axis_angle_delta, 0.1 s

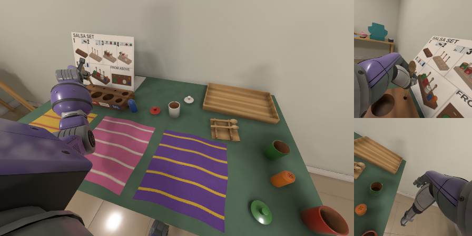R 476 -330 232, 0 0 -100, 100 0 0, 96, tips 15 -12 123, 21 106 124, 4 106 125, -13 107 122. L 488 778 118, 73 28 -62, 16 -96 -24, 0, tips 15 -43 123, 21 -52 125, 4 -50 124, -12 -50 121. Base. Head 28 48. Camera 168 37 450, 59 31 -74, 47 -88 0

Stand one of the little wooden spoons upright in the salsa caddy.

left position: 0.0 0.0 -0.3; rotation: 0.96 -0.29 0.00 1.1; thumb: 0.1 -0.9 -0.3; index: -0.1 0.6 -0.3; middle: 0.0 0.2 -0.1; ring: 0.0 0.1 -0.1
